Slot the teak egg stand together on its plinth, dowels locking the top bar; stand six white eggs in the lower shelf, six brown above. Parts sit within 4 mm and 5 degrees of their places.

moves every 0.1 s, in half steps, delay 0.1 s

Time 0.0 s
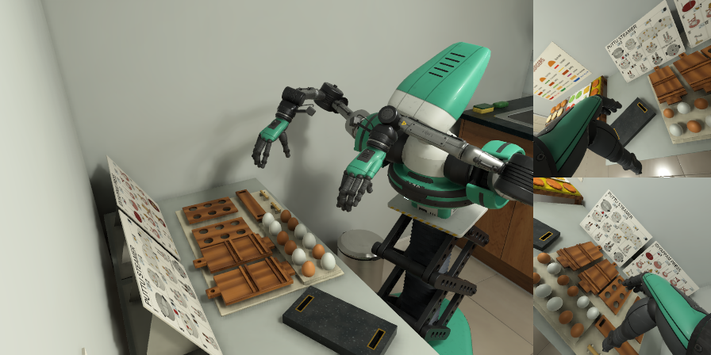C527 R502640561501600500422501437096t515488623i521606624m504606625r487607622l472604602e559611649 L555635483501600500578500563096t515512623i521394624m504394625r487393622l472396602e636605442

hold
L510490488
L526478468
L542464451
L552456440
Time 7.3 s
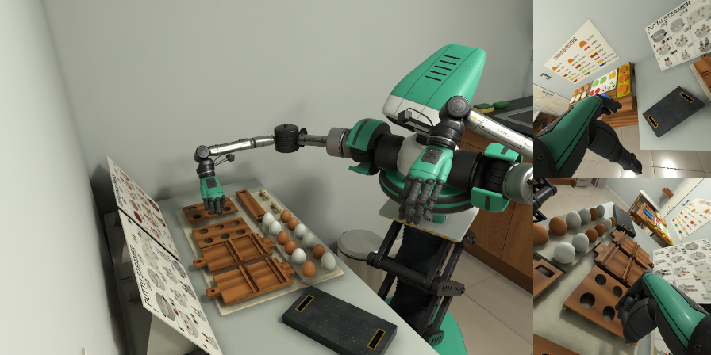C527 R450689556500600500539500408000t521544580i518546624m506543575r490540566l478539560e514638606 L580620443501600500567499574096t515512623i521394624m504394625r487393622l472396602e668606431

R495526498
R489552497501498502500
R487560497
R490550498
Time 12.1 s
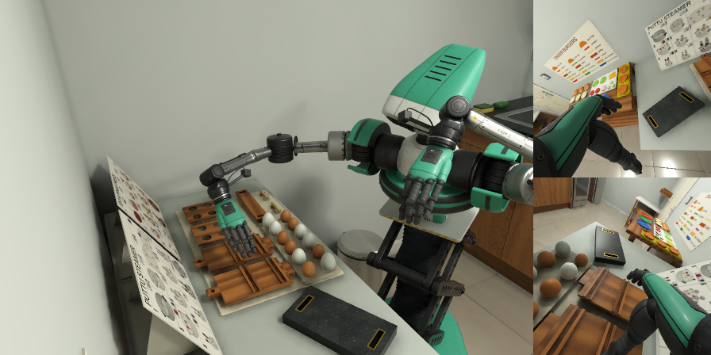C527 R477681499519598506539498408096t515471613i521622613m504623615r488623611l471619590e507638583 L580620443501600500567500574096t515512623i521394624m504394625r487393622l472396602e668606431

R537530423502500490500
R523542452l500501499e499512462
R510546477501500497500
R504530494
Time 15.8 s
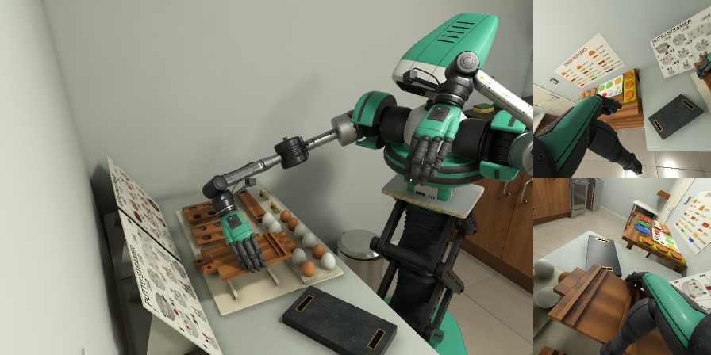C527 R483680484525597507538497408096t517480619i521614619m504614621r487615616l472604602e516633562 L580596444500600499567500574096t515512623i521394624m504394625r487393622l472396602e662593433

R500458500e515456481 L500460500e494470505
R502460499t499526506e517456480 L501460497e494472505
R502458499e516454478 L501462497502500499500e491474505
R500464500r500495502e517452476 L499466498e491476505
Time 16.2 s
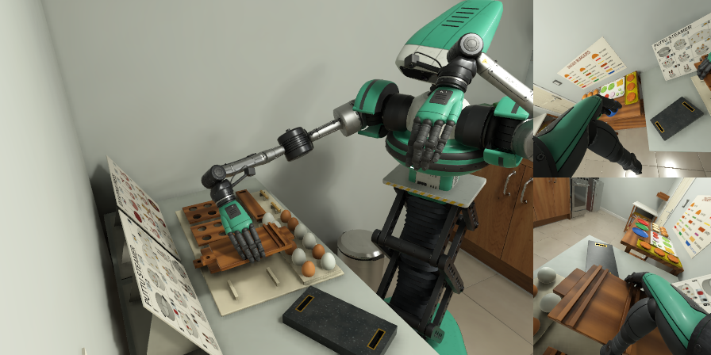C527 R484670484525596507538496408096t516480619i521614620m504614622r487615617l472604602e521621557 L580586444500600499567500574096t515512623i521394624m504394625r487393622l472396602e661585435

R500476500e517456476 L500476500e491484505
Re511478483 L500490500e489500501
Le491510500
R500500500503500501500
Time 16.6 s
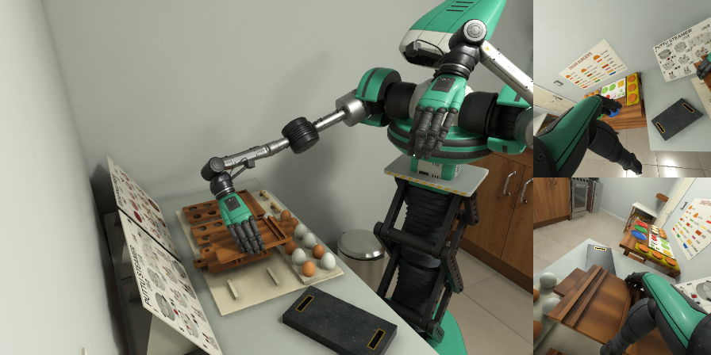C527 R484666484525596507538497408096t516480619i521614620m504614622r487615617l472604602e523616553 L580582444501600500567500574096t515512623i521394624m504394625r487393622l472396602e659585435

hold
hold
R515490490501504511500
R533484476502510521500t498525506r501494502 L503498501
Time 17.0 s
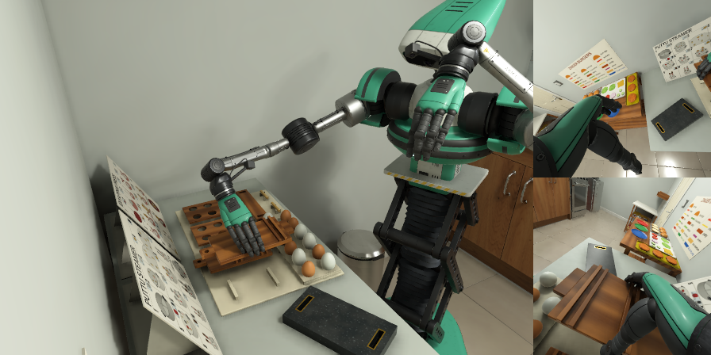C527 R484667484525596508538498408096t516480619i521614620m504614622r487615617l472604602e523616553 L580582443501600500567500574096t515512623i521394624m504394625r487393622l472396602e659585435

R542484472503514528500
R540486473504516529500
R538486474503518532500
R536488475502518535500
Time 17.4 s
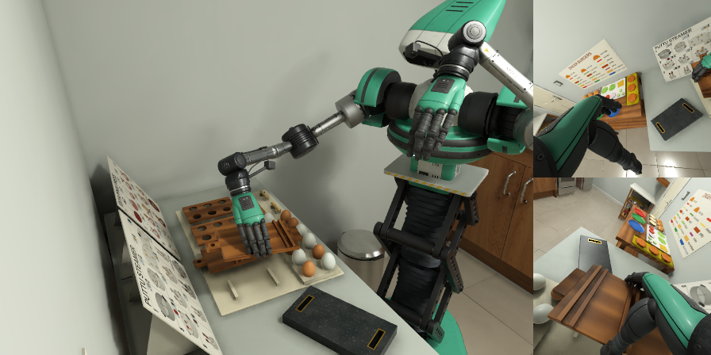C527 R491664478505599509528508404096t516480619i521614620m504614622r488615617l472604602e523626566 L580582443501600500567500574096t515512623i521394624m504394625r487393622l472396602e659585435

R535488475502516535500
R534490478504516534500
R531490477503518532500
R529492478504518534500t498524505i499482505
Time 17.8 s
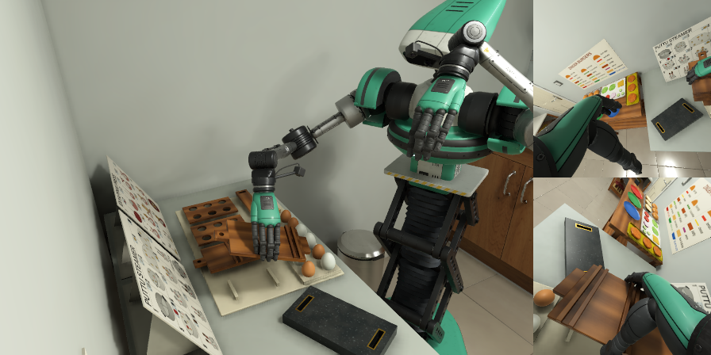C527 R496663474484598512515514402096t516480619i521614620m504614622r488615617l472604602e524628569 L580582443501600500567500574096t515512623i521394624m504394625r487393622l472396602e659585435

R529492478504516534500
R529492478504516534500
R528494479504518534500
R528496479504518534500
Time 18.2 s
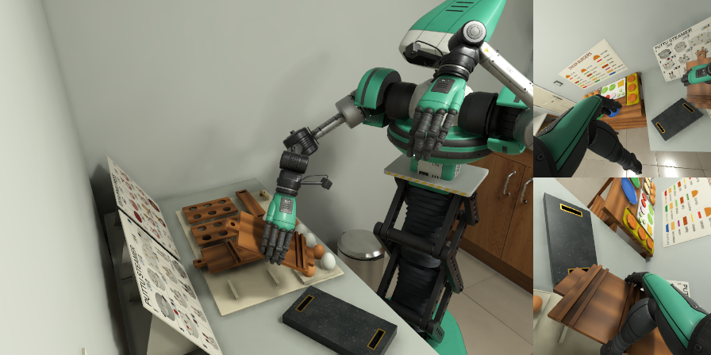C527 R501662470462591518498518402096t516480619i521614619m504614622r488615617l472604602e525629566 L580582443501600500567500574096t515512623i521394624m504394625r487393622l472396602e659585435

R528496479507518535500t497523505r500493503
R528496479507518535500
R526496480505518536500
R526498480504516534500
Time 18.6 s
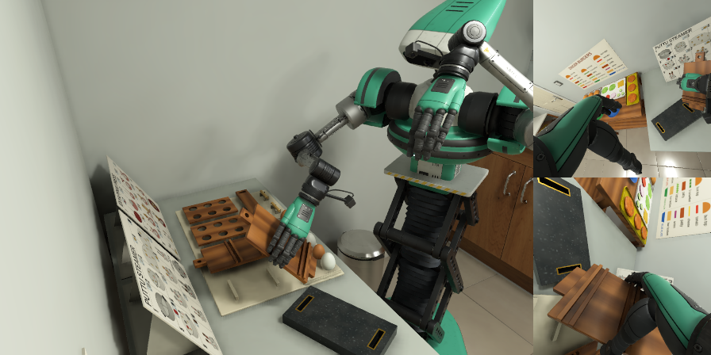C527 R507661465442576528478519404096t517480619i521614619m504614622r487614617l472604602e529630556 L580582443501600500567500574096t515512623i521394624m504394625r487393622l472396602e659585435

R526500480504516534500t497522505m501489502r501492503
R526502480507518535500
R524504481507518535500
R524504481506518533500
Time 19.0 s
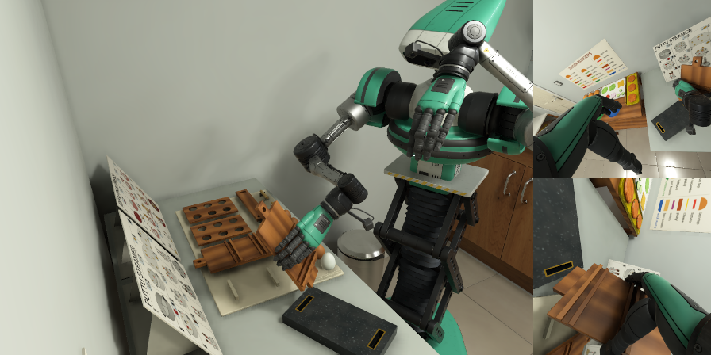C527 R511660462430561537464515408096t517480619i521614619m504614622r487614617l472604602e533631548 L580582443501600500567500574096t515512623i521394624m504394625r487393622l472396602e659585435

R524506481504516534500t495522505
R521508480504516534500
R519512481506516533500
R519516484506518533500
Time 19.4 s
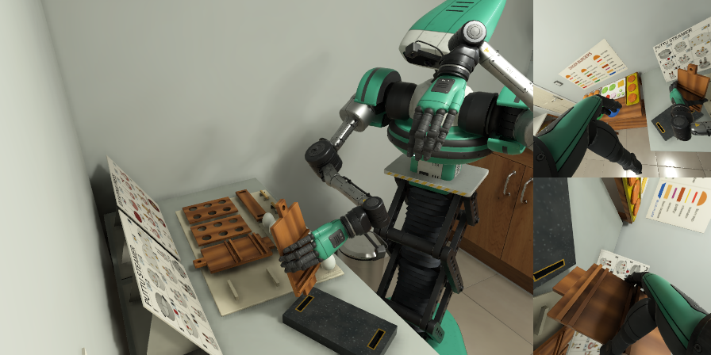C527 R515661458422539550448506415096t517480619i521614620m504614622r488614617l472604602e545631534 L580582443501600500567500574096t515512623i521394624m504394625r487393622l472396602e659585435

R518526486504512525500
R513538491501506515500
R507534496
hold
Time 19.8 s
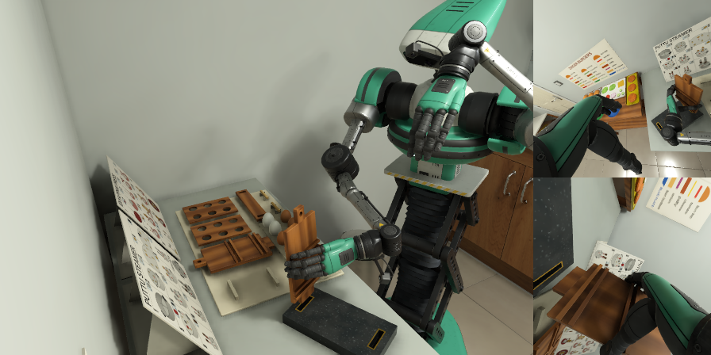C527 R518666456422526556441499419096t517480619i521614620m504614622r488614617l472604602e553632529 L580582443501600500567500574096t515512623i521394624m504394625r487393622l472396602e659585435

hold
Rt494522505r501492503
hold
R501504502505500502500
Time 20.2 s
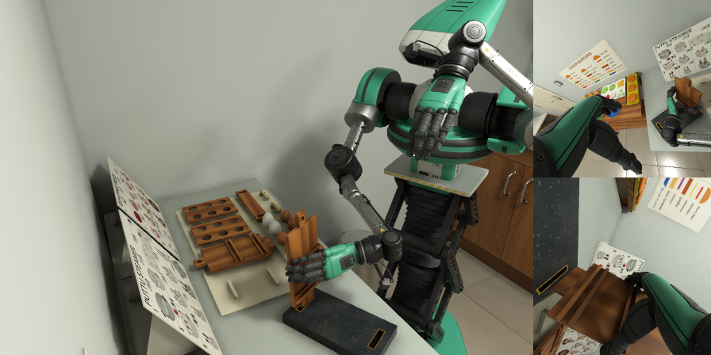C527 R518668456421525556441498419096t517480619i521614620m504614622r488614617l472604602e554632528 L580582443501600500567500574096t515512623i521394624m504394625r487393622l472396602e659585435

R503510501511498508500
R505512502512498510500
R505508502510498506500
hold
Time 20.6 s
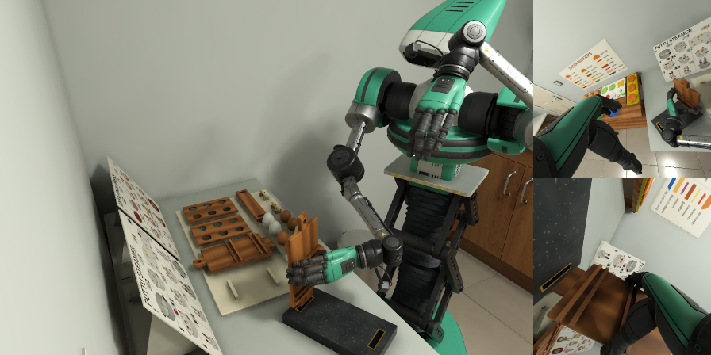C527 R519670456420519557442501418096t516480619i521614620m505614622r488614617l472604602e556633527 L580582443501600500567500574096t515512623i521394624m504394625r487393622l472396602e659585435

R500500500t495521505i500482506r501491503
hold
hold
R503504501499500503500
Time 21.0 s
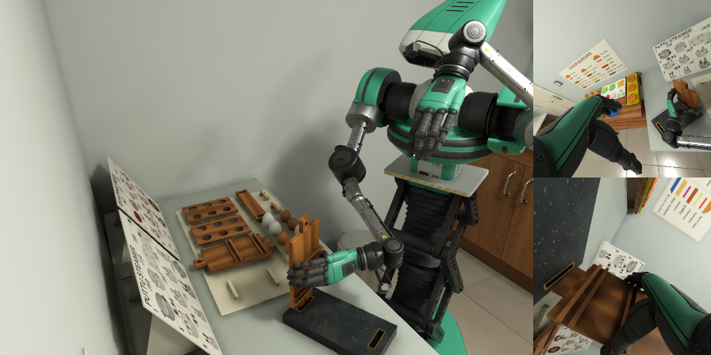C527 R519670456420517557442502418096t516480619i522614620m505614622r488614617l472604602e557633527 L580582443501600500567500574096t515512623i521394624m504394625r487393622l472396602e659585436

R503508501
R503510501499498503500
R500510500
R500514500
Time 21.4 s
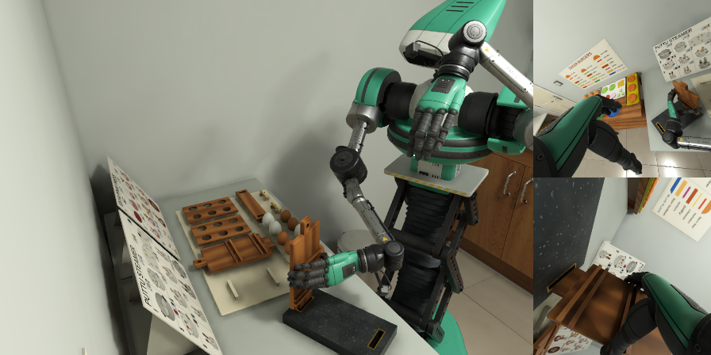C527 R519672456419516556443501418096t516480619i522614620m505614622r488614617l472604602e558634527 L580582443501600500567500574096t515512623i521394624m504394625r487393622l472396602e659585435

R501514502
R501512502
Rt499520505r501490504
hold
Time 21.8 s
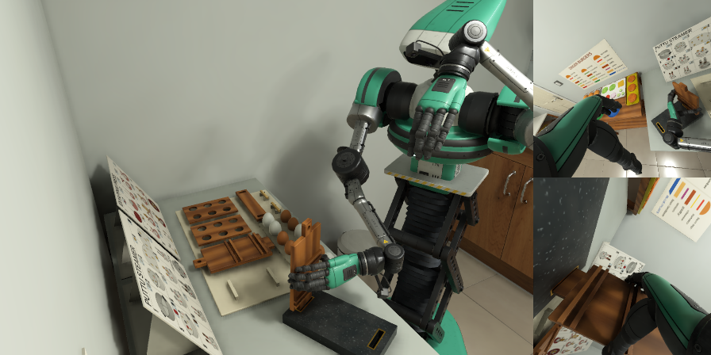C527 R519673456419515556443500418096t513480618i520614620m504614622r487614617l472604602e560634526 L580582444501600500567500574096t515512623i521394624m504394625r487393622l472396602e659585435

hold
R497502504t501520505m501489502r501489504
R497494504
R497488504t502520505i500482505
R499484503
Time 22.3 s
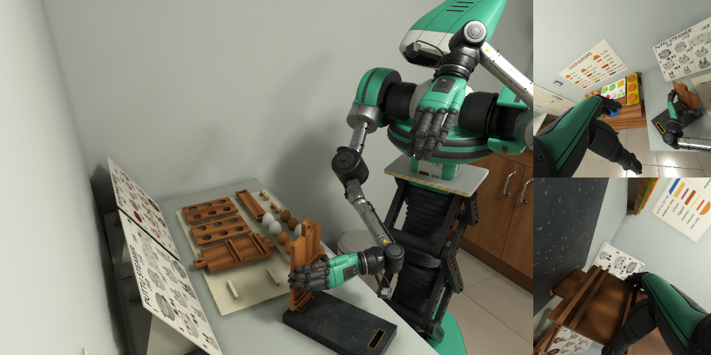C527 R519673456419516556443500418096t515479619i521613620m504613622r487614618l472604602e559634527 L580582443501600500567500574096t515512623i521394624m504394625r487393622l472396602e659585435

R500486500
Rt494521505m499490501
hold
hold
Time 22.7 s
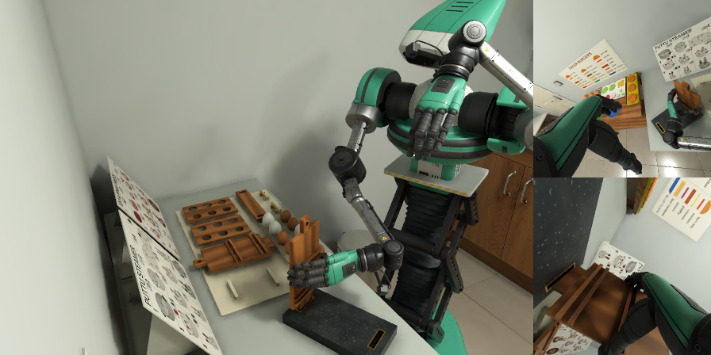C527 R519671456419516556443501418096t519479619i521613620m504613622r487613619l472604602e557634527 L580582443501600500567500574096t515512623i521394624m504394625r487393622l472396602e659585435

R500500500503500501500t493521505m500490502
R501500497506500499500
Rt492521505r502491503
R502500499
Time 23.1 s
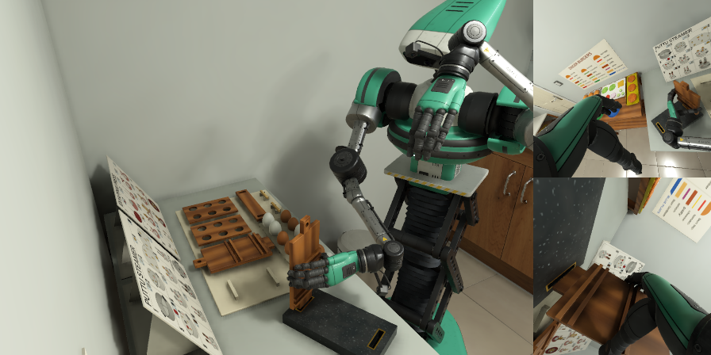C527 R519671456419514557443502418096t518479619i520613620m504613622r487613619l472604602e558633527 L580582443501600500567500574096t515512623i521394624m504394625r487393622l472396602e659585435

R501506502
R501510502
R500512500
R500512500
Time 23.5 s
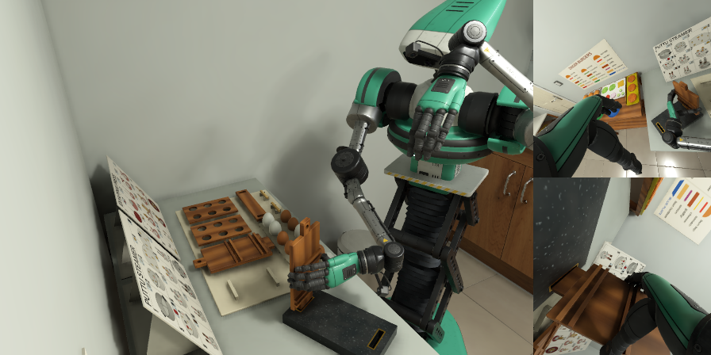C527 R519673456419514557443503418096t516479618i521613620m504613622r488613618l472604602e560634526 L580582443501600500567500574096t515512623i521394624m504394625r487393622l472396602e659585436

R501510502
Ri501483505r501489504
hold
Rt499520505r502488504
hold
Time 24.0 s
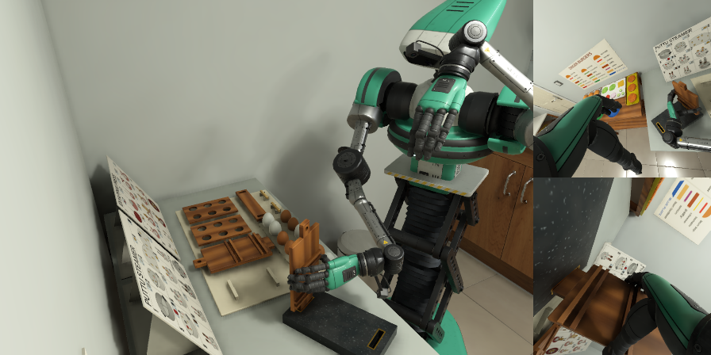C527 R519674455419514556443503418096t512479618i520613620m503613622r487614618l472604602e560634526 L580582443501600500567500574096t515512623i521394624m504394625r487393622l472396602e659585435

R501498502t501520505
R501490502
R501486502e485492501
R499482503501500502500
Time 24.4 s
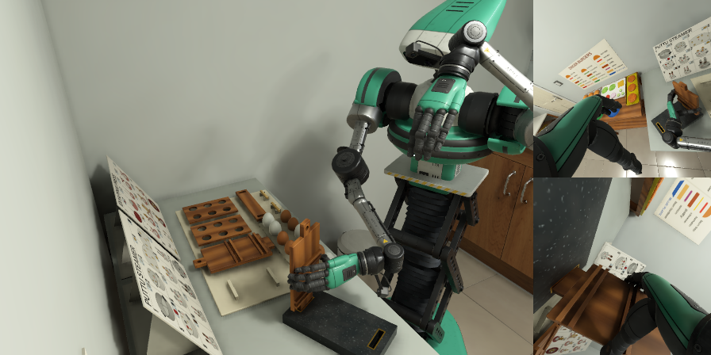C527 R519673456419515557443503418096t517479618i521613620m504613622r488613619l472604602e559634526 L580582443501600500567500574096t515512623i521394624m504394625r487393622l472396602e659585435

hold
hold
R502496499
hold
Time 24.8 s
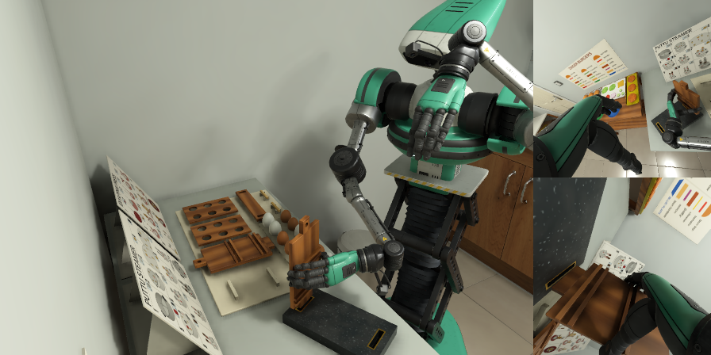C527 R519671456419514557443503418096t518479619i521613620m504613622r488613619l472604602e557633526 L580582443501600500567500574096t515512623i521394624m504394625r487393622l472396602e659585435

hold
hold
R500502500t494520505i499482505r500489503
R499506498498500501500
R499508498
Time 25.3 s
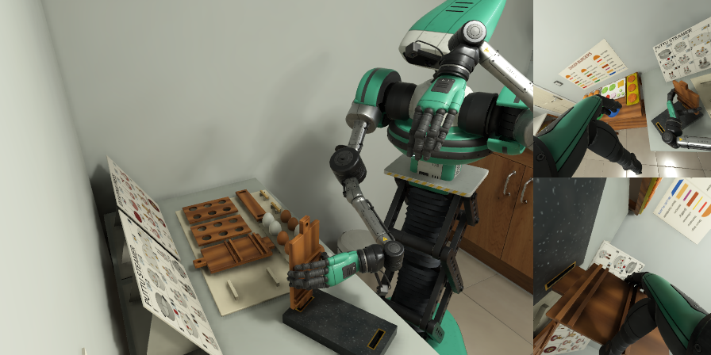C527 R519671455419514557443502418096t518479618i521613620m504613622r487612619l472604602e558633526 L580582443501600500567500574096t515512623i521394624m504394625r487393622l472396602e659585435

R500510500i500482505r501491503
R501514502
R501514502
R500510500
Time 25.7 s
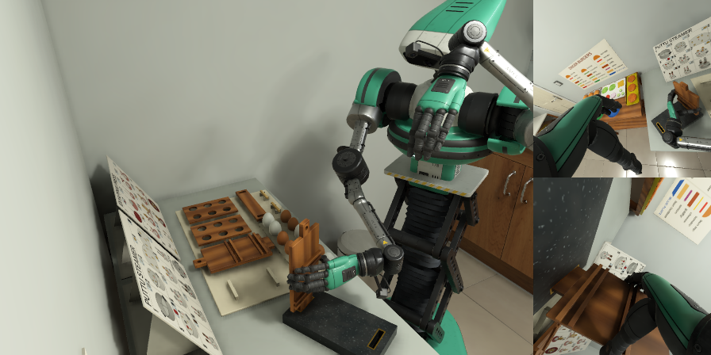C527 R519674456419514557443502418096t517478618i521613620m504613622r488613619l472604602e560634526 L580582443501600500567500574096t515512623i521394624m504394625r487393622l472396602e659585435

Rt494521505
hold
hold
R501502502
R503506501499500503500
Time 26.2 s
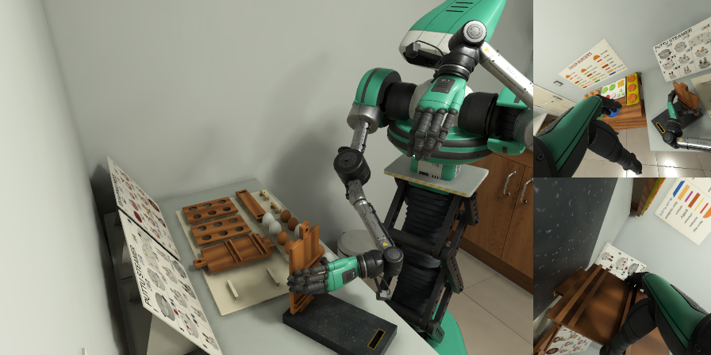C527 R519675455419514557443502418096t517478618i521613620m504613622r488613619l472604602e561634525 L580582443501600500567500574096t515512623i521394624m504394625r487393622l472396602e659585435

R503510501
R503510501
hold
hold
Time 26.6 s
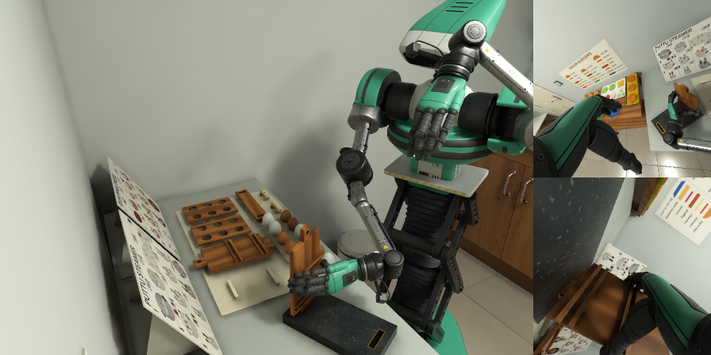C527 R519677456419513557443501418096t517478618i521613620m504613622r488613619l472604602e562634525 L580582443501600500567500574096t515512623i521394624m504394625r487393622l472396602e659585435

hold
R499504503498500501500
R500510500t497516505i500487504m500493501r501493502l501499501
R500508500t498505502i500496502m500498501r500498501l500501500
Rt501500500i500501500m500501500r500501500
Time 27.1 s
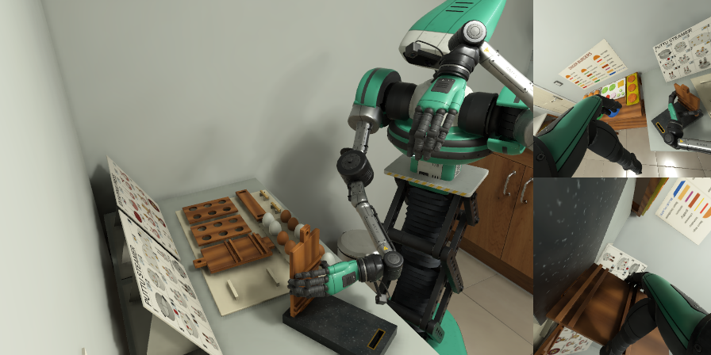C527 R519678456419513556443501418096t516478618i521613620m504613622r488613619l472604602e563634525 L580582443501600500567500574096t515512623i521394624m504394625r487393622l472396602e659585435

Rt501499499i500501499m500501499r500501499l500502499
Rt501498498i500501498m500501498r500501499l500501499
Rt500498498i500502498m500502498r500501499l500501499
Rt500496497i500505496m500507495r500506495l500506496
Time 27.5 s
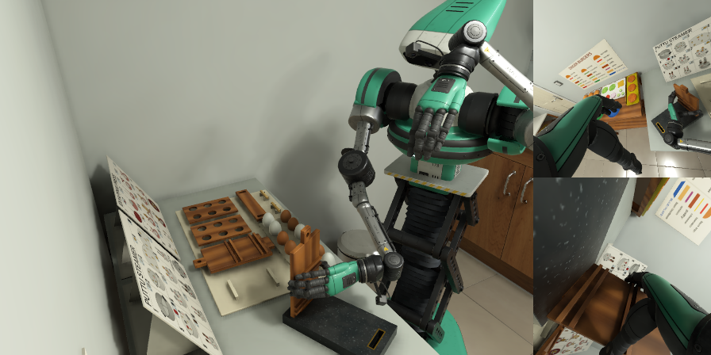C527 R519678456419513556443501418096t517476617i521615618m504615621r487616617l472605602e564635525 L580582443501600500567500574096t515512623i521394624m504394625r487393622l472396602e659585435

Rt499491492i500510492m500510492r500511491l499513490
Rt499493494i500509493m500509492l498516486
Rt499497497m500506495r500506495l498511489
Rt499500499
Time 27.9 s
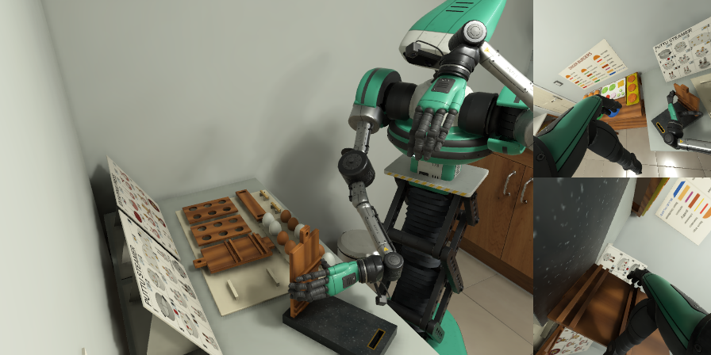C527 R519678456418513556443500418096t516467610i521624611m504624613r487625609l472615594e564635525 L580582443501600500567500574096t515512623i521394624m504394625r487393622l472396602e659585435

Rt499500500l499503496
Rl499503496
hold
hold
R521496494496496502500
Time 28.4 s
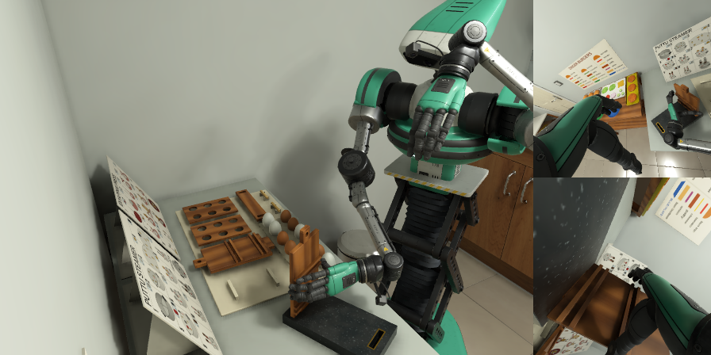C527 R519678456418513556443500418096t515467610i521626610m504627611r487627608l471620590e564635525 L580582443501600500567500574096t515512623i521394624m504394625r487393622l472396602e659585435

R541492488491492505500
R552488500482482509500
R551486521474472515500
R550488537469466518500
